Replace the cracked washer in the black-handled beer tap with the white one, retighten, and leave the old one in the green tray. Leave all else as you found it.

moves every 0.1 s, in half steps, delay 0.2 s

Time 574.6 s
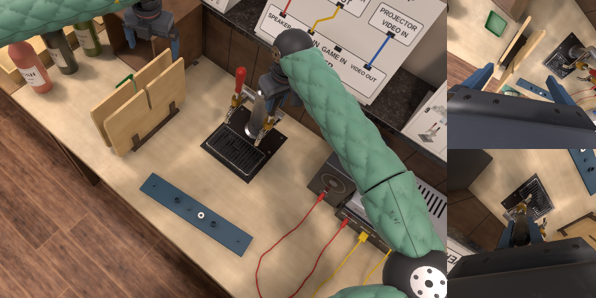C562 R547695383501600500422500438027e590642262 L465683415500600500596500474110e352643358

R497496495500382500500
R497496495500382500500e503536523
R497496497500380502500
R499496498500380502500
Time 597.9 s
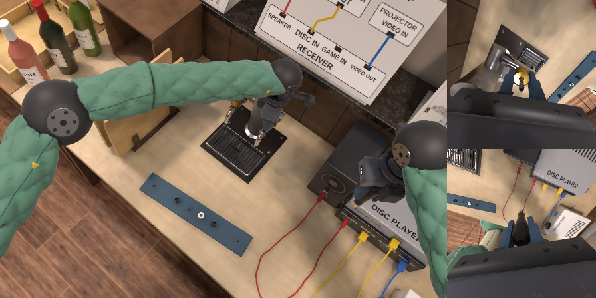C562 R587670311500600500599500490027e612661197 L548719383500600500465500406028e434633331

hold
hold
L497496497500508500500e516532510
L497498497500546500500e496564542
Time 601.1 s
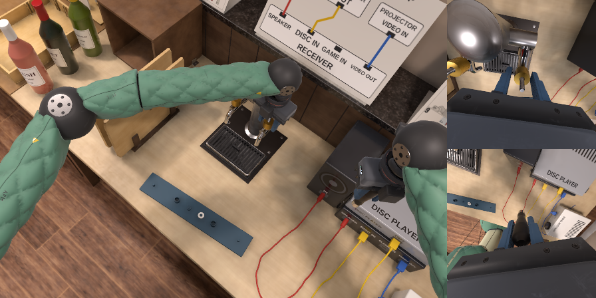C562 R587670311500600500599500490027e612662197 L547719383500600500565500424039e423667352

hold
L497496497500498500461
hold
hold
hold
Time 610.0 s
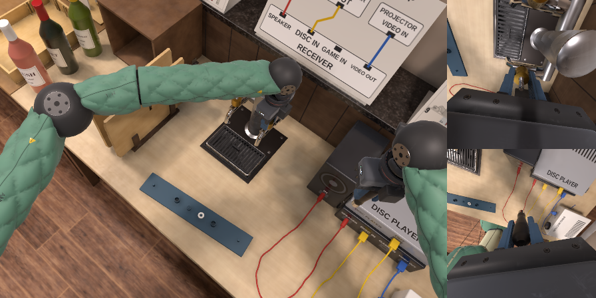C562 R587670311500600500599500490027e612662197 L547719383500600500560500580027e424660350

L498496500500386500500
L498496500500384500500e529492482
L498496500500384500500
L498496500500386500500
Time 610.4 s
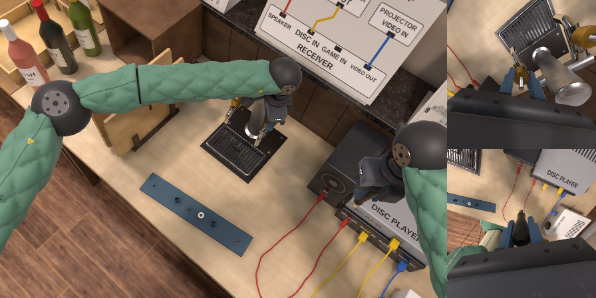C562 R587670311500600500599500490027e612661197 L547718383500600500475500597027e424655348

L498496500500386500500
L498496500500386500500
L498496500500386500500
L498496500500386500500e532492479
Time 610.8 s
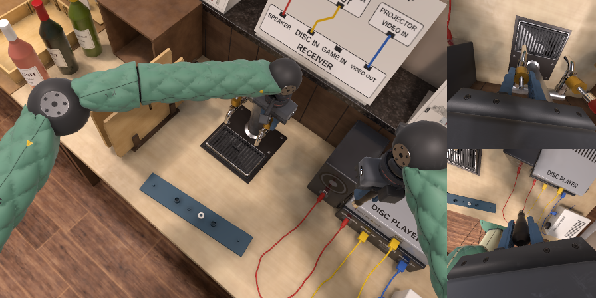C562 R587670311500600500599500490027e612661197 L547718383500600500413500548027e425651346

L498496500500386500500
L498496500500384500500
L496496501500386500500
L496496501500386500500
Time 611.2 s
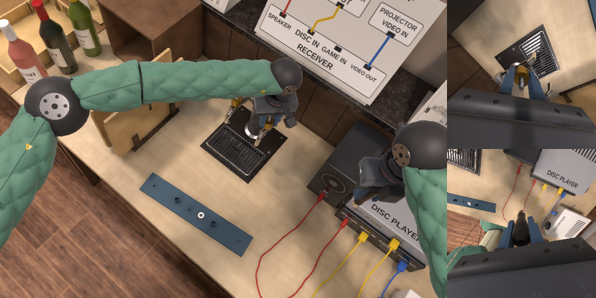C562 R587670311500600500599500490027e612661197 L548718383500600500402500480027e426646343

L496496501500386500500e535494476
L496496499500394500500
L496496499500432500500
L496496499500472500500
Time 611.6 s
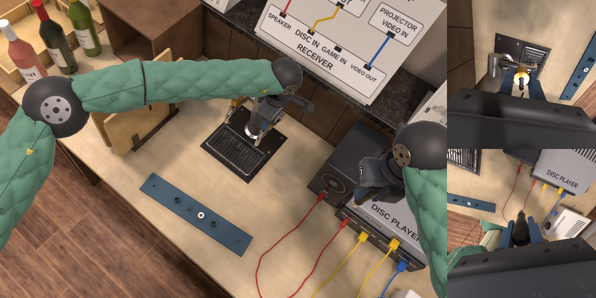C562 R587670311500600500599500490027e612661197 L548718383500600500453500411027e429640338

L496496499500494500500
hold
hold
L496496499500500500511
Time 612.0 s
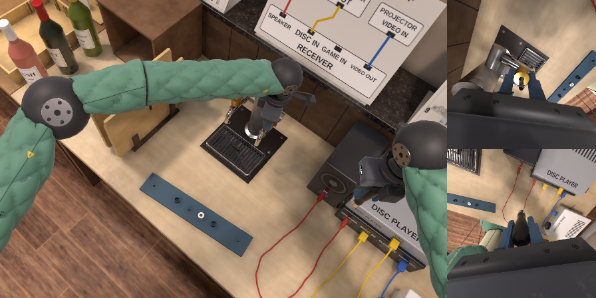C562 R587670311500600500599500490027e612661197 L548718383500600500465500406027e430639338

hold
hold
L496498499
L496498499500508500500
L497496497500546500500
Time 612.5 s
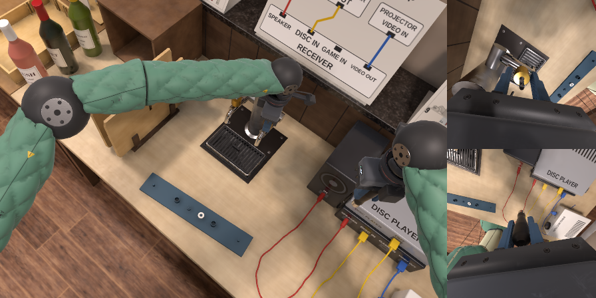C562 R587670311500600500599500490027e612661197 L547718383500600500465500406038e430639338

L497496497500586500500
L497498497500610500500
L496498499500614500500
L496496499500616500500
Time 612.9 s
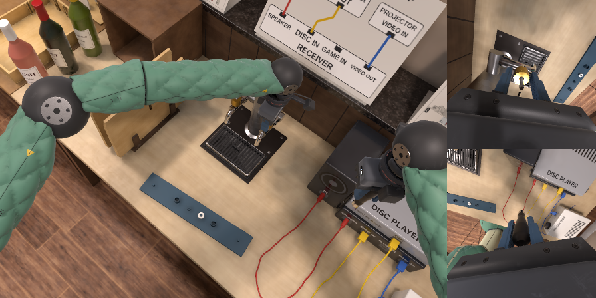C562 R587670311500600500599500490027e612661197 L548718383500600500439500420038e429641339

L497498497500614500500e514544512
L497498497500616500500
L497496497500614500500
L496496499500614500500
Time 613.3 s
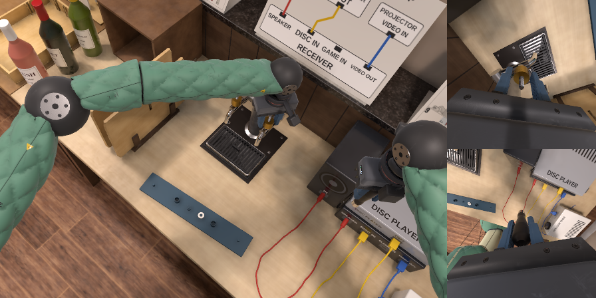C562 R587670311500600500599500490027e612662197 L547718383500600500400500498038e426647344

L498496500500614498500
L497498497500614500500
L497498497500614500500e519538505
L499496498500614500500
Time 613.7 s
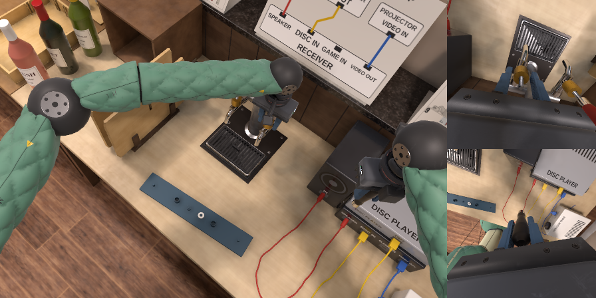C562 R587670311500600500599500490027e612662197 L547718383500600500430500572038e424653347

L496496499500614500500
L497498497500612500500
L496498499500612500500
L496498499500614500500
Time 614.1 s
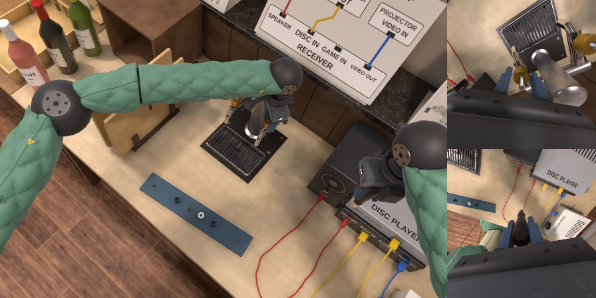C562 R587670311500600500599500490027e612662197 L547718383500600500503500600038e424657349

L496496499498614500500e519532498
L497496497500614500500
L499496496500614500500
L499496498500614500500
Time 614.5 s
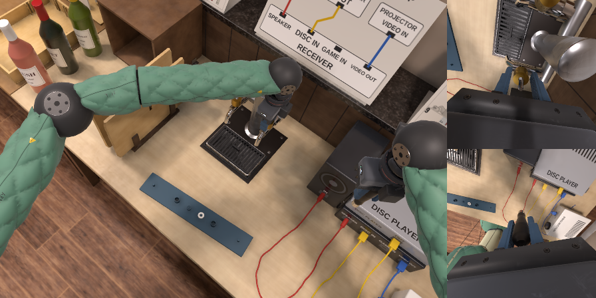C562 R587670311500600500599500490027e612661197 L547718383500600500567500574038e423661350

L496498499500612500500
L496498499500614500500
L497498497500614500500
L499496498500612500500e522524493
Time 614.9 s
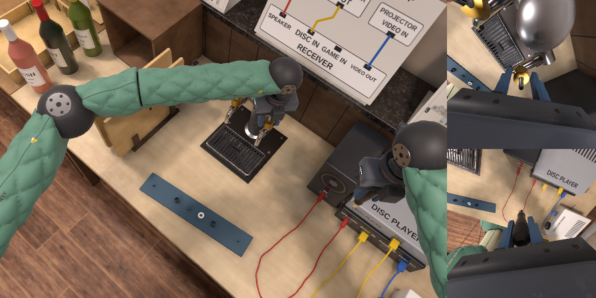C562 R587670311500600500599500490027e612662197 L547718383500600500600500493038e423665352

L497496497500606500500
L497496497500570500500
L497496497500528500500
hold
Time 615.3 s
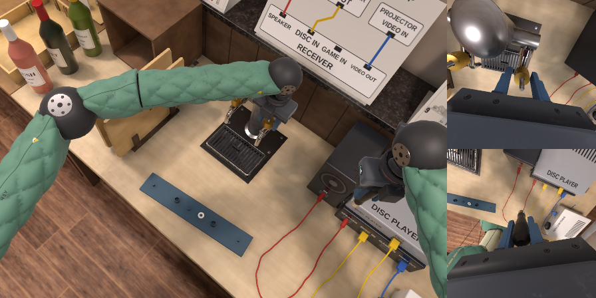C562 R587670311500600500599500490027e612662197 L547718383500600500567500426038e423667352

hold
L496498499500500500462
hold
hold
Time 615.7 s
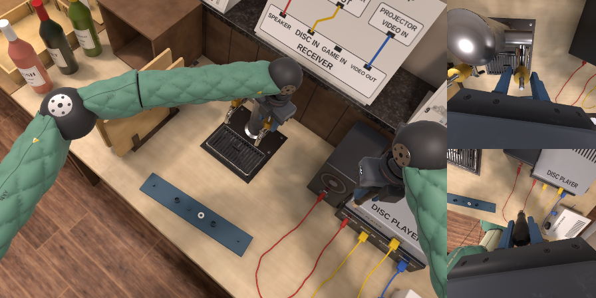C562 R587670311500600500599500490027e612662197 L547718383500600500563500423038e423667352

L496496499
L496496499500492500500
L496496499500454500500
L496496499500414500500
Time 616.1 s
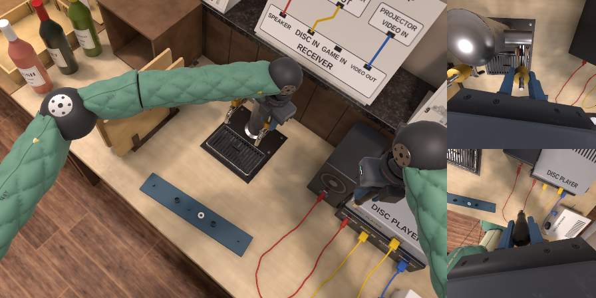C562 R587670311500600500599500490027e612661197 L548718383500600500565500424027e423667352

L496496499502390500500
L496496499502384500500e524492485
L496496499500384500500
L496496499500386500500
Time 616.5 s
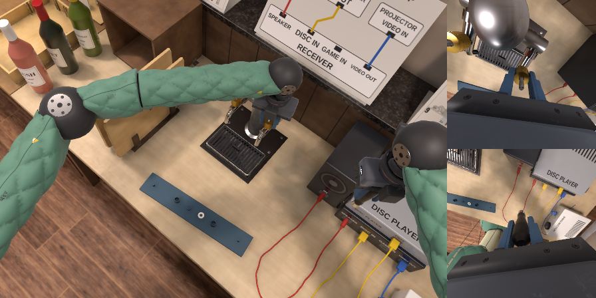C562 R587670311500600500599500490027e612661197 L548718383500600500598500482027e423665352

L496496499502384500500
L496496499500386500500
L496496499500386500500
L496496499500388500500e524492485
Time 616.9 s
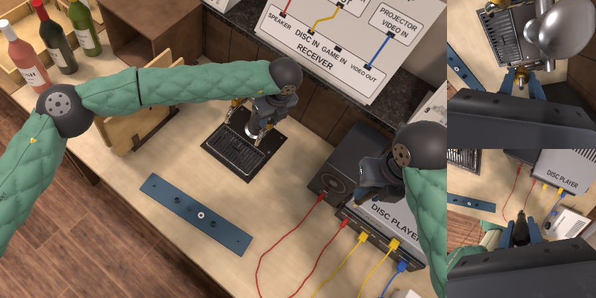C562 R587670311500600500599500490027e612661197 L548718383500600499581500559027e423662351

L496496499500388500500
L496496499500386502500
L496496499500384502500
L496496499500384500500
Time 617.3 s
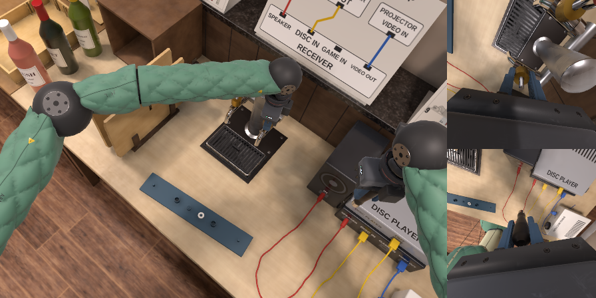C562 R587670311500600500599500490027e612661197 L548718383500600500515500599027e424658349

L496496499500384500500
L496496499500388500500e529492482
L496496499500388500500
L496496499500386500500
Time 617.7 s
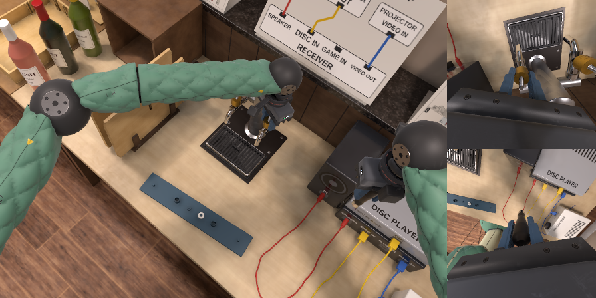C562 R587670311500600500599500490027e612661197 L548718383500600500438500579027e424653347

L496496499500386500500
L496496499500386500500
L496496499500388500500e534494479
L496496499500386500500
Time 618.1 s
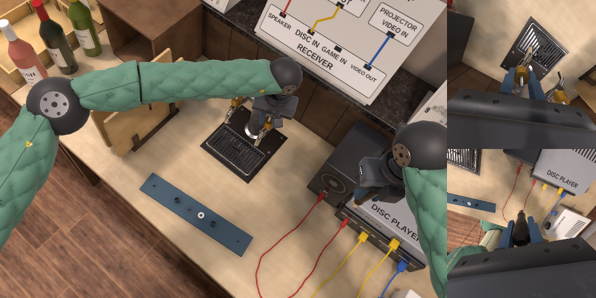C562 R587670311500600500599500490027e612661197 L548718383500600500402500520027e425649345

L496496499500386500500
L496496499500386500500
L496496499500386500500
L496496499500394500500
